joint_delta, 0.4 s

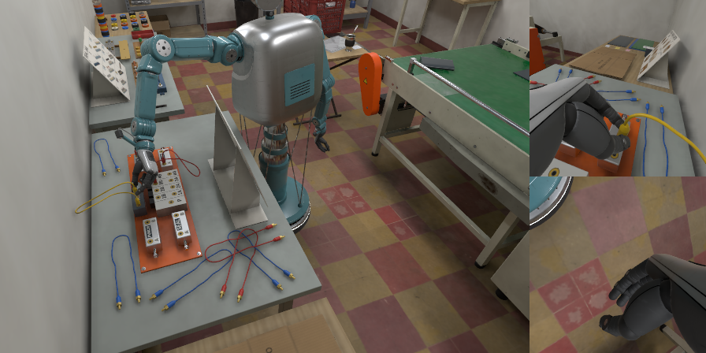R joints -13 15 -1 35 0 -21 2, -21 -415 443, -68 -22 -70, 73 -11 -67, 25, tips 15 27 124, 21 67 125, 4 67 126. L joints 10 110 -121 79 -92 20 27, -227 807 974, -20 71 -67, 96 29 1, 1, tips 10 -35 124, 16 -57 125, 7 -45 63. Torso joints 309. Base. Camera -1139 1018 1795, 57 -48 -67, -63 -78 2

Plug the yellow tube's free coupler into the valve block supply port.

R498500501504500497501501t500500500i500500500m500500499 L565507452690094594921499t505486496i502515494m500500500
